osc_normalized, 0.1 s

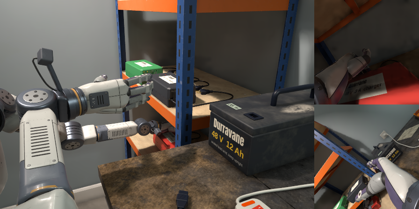R 472 63 509, 37 93 0, 93 -37 3, 96, tips 15 -12 123, 21 106 124, 4 106 125, -13 107 122, -28 104 102. L 735 570 59, 63 5 -77, -70 -38 -60, 0, tips 55 -90 68, 21 -56 125, 4 -56 125, -13 -59 122, -28 -69 109. Base. Camera 476 -560 679, 11 93 -36, 99 -12 -1

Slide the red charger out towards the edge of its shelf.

[0.000, 0.000, 0.000, 0.000, 0.000, 0.000, -1.00, 0.000, 0.000, 0.000, 0.000, 0.000, 0.000, 0.000, 0.000, 0.000, 0.000, 0.000, 0.000, 0.000, 0.000, 0.000, -0.051, -0.034, -0.016, 0.000, 0.000, 0.000, 1.00, 0.000, 0.000, 0.000, 0.000, 0.000, 0.000, 0.000, 0.000, 0.000, 0.000, 0.000, 0.000, 0.000, 0.000, 0.000, 0.000, 0.000, 0.000]
